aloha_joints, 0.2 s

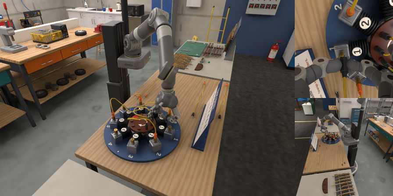R joints 37 53 -30 76 11 68 109, 454 -545 1014, 4 -1 -100, -94 35 -4, 8, tips 0 -16 158, 30 95 176, 0 15 161, -30 94 176. Torso joints 870. Base. Camera 570 -1275 1644, -25 79 -56, 96 29 0
[0.640, 0.919, -0.525, 1.318, 0.198, 1.184, 1.911, 0.05, 0.000, -0.016, 0.158, 0.030, 0.095, 0.176, 0.000, 0.015, 0.161, -0.030, 0.094, 0.176, 0.870, 0.000, 0.000, 0.000]

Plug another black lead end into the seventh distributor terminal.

[0.638, 0.858, -0.548, 1.306, 0.142, 1.278, 1.882, 0.00, 0.000, 0.007, 0.141, 0.030, 0.095, 0.176, 0.000, -0.024, 0.129, -0.030, 0.095, 0.176, 0.870, 0.000, 0.000, 0.000]
